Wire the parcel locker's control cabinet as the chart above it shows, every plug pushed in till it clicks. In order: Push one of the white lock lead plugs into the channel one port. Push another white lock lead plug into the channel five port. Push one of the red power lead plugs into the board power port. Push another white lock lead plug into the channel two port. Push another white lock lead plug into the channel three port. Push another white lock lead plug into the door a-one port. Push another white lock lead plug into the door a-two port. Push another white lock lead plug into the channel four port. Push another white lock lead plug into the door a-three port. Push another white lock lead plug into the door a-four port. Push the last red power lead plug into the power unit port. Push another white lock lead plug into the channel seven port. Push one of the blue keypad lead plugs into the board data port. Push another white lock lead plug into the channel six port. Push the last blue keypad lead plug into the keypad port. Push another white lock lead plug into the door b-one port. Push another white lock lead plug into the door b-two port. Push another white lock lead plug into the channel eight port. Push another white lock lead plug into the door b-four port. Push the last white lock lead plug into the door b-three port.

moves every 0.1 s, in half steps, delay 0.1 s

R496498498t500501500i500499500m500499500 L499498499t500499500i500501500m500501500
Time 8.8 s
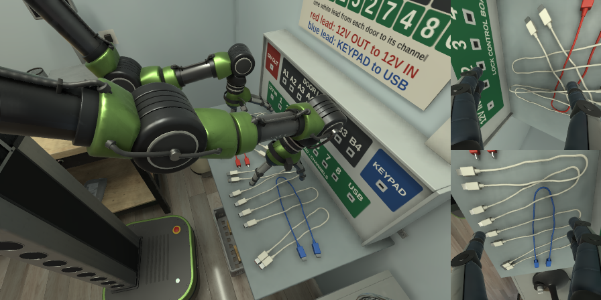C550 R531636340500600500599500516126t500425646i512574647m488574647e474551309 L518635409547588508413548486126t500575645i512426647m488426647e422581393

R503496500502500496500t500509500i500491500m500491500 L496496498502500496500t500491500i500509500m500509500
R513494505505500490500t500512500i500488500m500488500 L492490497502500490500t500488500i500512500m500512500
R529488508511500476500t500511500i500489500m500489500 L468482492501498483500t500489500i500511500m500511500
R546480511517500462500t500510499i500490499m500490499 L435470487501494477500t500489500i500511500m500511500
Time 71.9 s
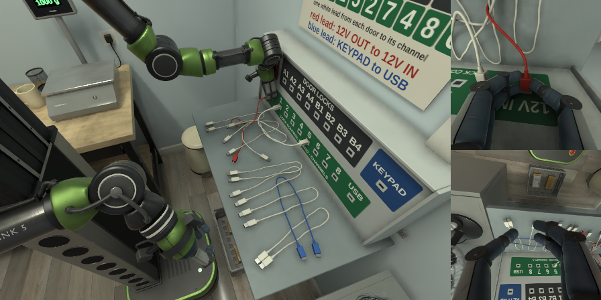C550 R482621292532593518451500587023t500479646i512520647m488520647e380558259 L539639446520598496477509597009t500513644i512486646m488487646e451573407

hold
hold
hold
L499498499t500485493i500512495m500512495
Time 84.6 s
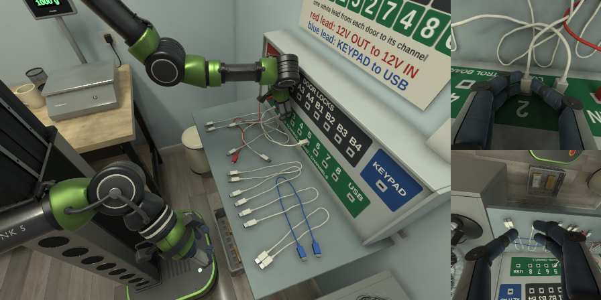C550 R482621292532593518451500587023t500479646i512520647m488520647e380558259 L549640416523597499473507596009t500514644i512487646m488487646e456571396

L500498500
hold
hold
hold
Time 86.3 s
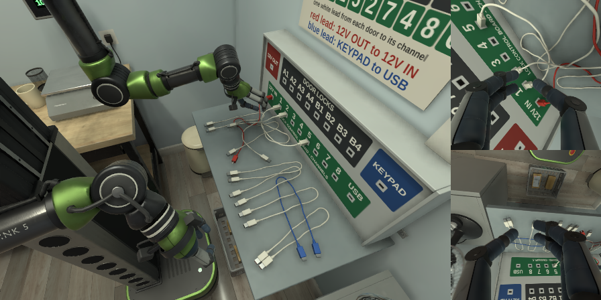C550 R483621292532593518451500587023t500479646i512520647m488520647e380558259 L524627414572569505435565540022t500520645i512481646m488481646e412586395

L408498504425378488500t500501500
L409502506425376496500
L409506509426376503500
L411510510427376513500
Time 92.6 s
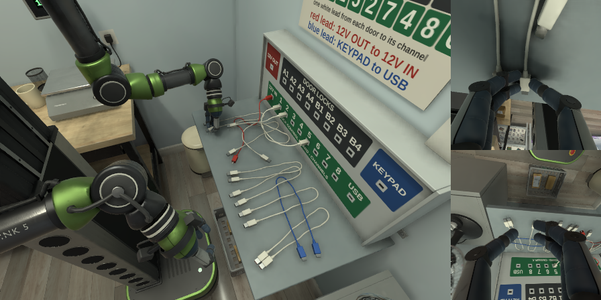C550 R483621292532593518451500587023t500479646i512520647m488520647e380558259 L478658420484599498534504406010t500513645i512484646m488486647e409586396

L521420499519516471500t500490496i500510496m500512495
L534412498532540461500
L547416494545566455500i500510497
L557432490554588455500t500487495i500511496m500512495
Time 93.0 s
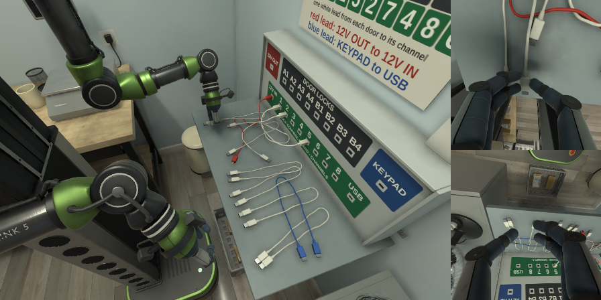C550 R483621292532593518451500587023t500479646i512520647m488520647e380558259 L482646421500599511523511403011t500513645i512485646m488486647e403586392

L563446488558602459500t500488496i500510497m500511496
L564460486559610466500t500486494i500511496m500513495
L563470485559614472500t500485493i500512495m500514494
L563476482559616478500t500484493i500513495m500515494
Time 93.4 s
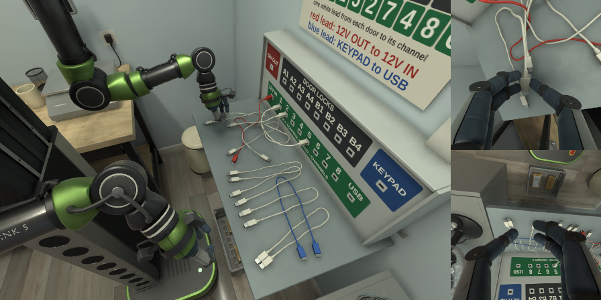C550 R483621292532593518451500587023t500479646i512520647m488520647e380558259 L494637419538587532471544415010t500513645i512485646m488486647e396585391

L562482478559618483500
L563486476558618492500t500487495i500511496m500513495
L564490475558620498500t500489496i500510497m500512496
L567492472559620505500t500487495i500511496m500513495
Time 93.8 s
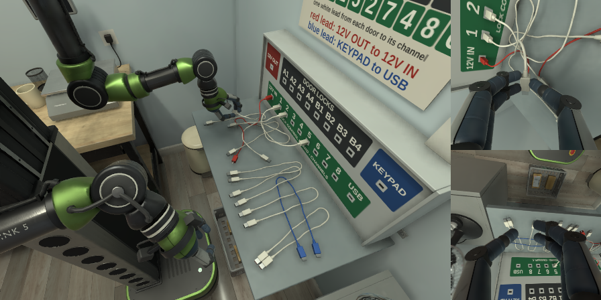C550 R483621292532593518451500587023t500479646i512520647m488520647e380558259 L503635416561575527438566457010t500513645i512485646m488486647e395585392

L569494471559618510500t500485493i500512495m500514494
L572496468559618516500t500484493i500513495
L573498467559616522500
L576500464559616530500
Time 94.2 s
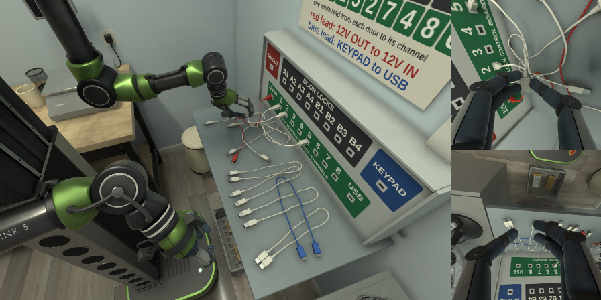C550 R483621292532593518451500587023t500479646i512520647m488520647e380558259 L516634411568573505430563533010t500513645i512485646m488487647e405586394

L582502461558614536500
L590506459558610544500
L599510459555604550500
L607516465546586552500
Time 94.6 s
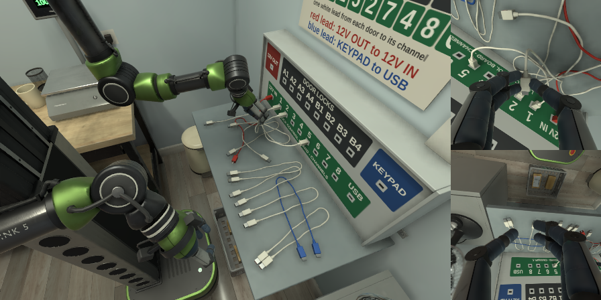C550 R483621292532593518451500587023t500479646i512520647m488520647e380558259 L530635404550587494456531584010t500513645i512485646m488487647e423584394

L608520475535564552500
L591518486521538543500
L567514498512518530500
L535508502505506517500
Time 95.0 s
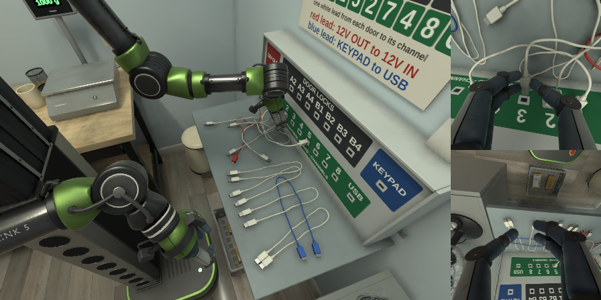C550 R483621292532593518451500587023t500479646i512520647m488520647e380558258 L545639401525597497477509597010t500513645i512485646m488487647e448576391

L514502503
Lt500487495i500511496m500513495
Lt500489496i500509497m500511496
hold
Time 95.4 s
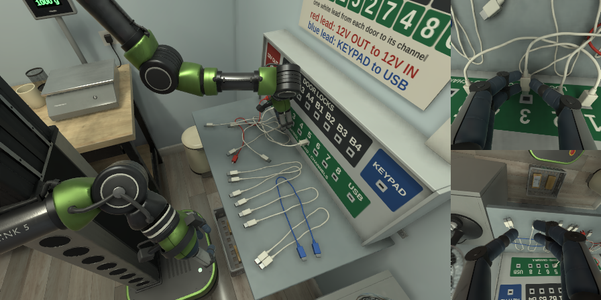C550 R483621292532593518451500587023t500479646i512520647m488520647e380558258 L546639402522598498477507597010t500513645i512485646m488487647e453573391

hold
L507498504500502503500
L514494509500504506500
L518494510
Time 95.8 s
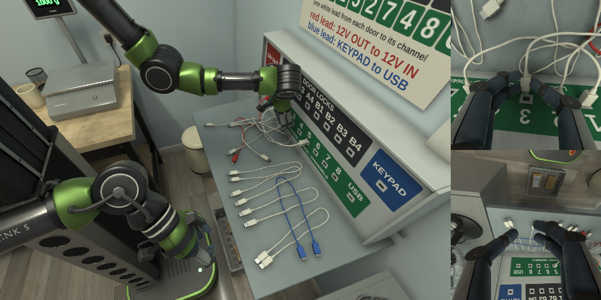C550 R483621292532593518451500587023t500479646i512520647m488520647e380558259 L547639402521598498478507597011t500514645i512485646m488486647e453573391

L514496509
L511498506
L511498506
L513498505
